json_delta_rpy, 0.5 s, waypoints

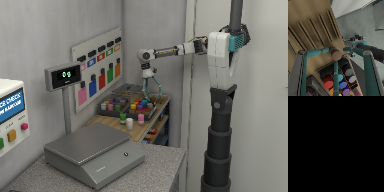R 560 -224 57, -26 1 -96, -78 59 22, 58, tips 0 -35 199, 31 18 200, -30 18 199. Base. Camera -602 1605 878, 52 -78 -35, -83 -56 0

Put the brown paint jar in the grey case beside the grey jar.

{"arm": {"position": {"x": -0.3, "y": 1.1, "z": 6.6}, "rotation": {"roll": -0.4, "pitch": -14.5, "yaw": 7.7}, "thumb": {"thumb_x": 0.0, "thumb_y": 0.2, "thumb_z": -0.5}, "index": {"index_x": -0.3, "index_y": 0.5, "index_z": -0.2}, "middle": {"middle_x": 0.4, "middle_y": 0.2, "middle_z": 0.2}}, "base": {"forward": 0.0, "left": 0.1, "turn_left": 0.0}}
